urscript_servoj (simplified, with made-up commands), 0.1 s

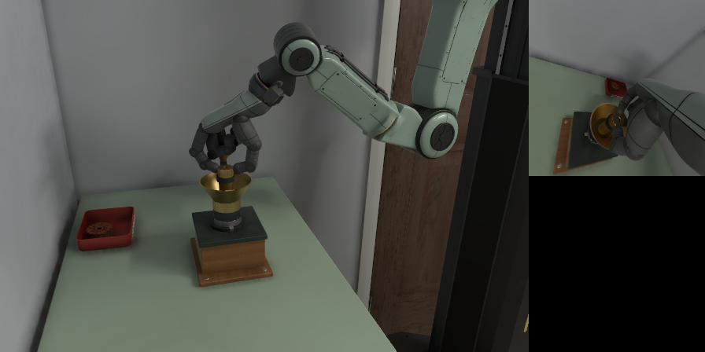R joints -6 3 124 -23 -96 32, 550 -13 183, 2 1 -100, 83 -56 1, 13, tips 16 34 129, 25 77 130, 8 54 76, -13 52 67. Torso joints 726. Camera 705 761 504, -26 -89 -38, -96 29 0
servoj([-0.1082, 0.0558, 2.1593, -0.3975, -1.6699, 0.5561])
rq_move(227)
set_thumb([0.016, 0.034, 0.129])
set_index([0.025, 0.077, 0.130])
set_middle([0.008, 0.054, 0.076])
set_ring([-0.013, 0.052, 0.067])
set_torso([0.726])

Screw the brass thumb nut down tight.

servoj([-0.1099, 0.0580, 2.1559, -0.3961, -1.6737, 0.5539])
rq_move(207)
set_thumb([0.020, 0.026, 0.130])
set_index([0.024, 0.085, 0.130])
set_middle([0.008, 0.053, 0.080])
set_ring([-0.013, 0.050, 0.071])
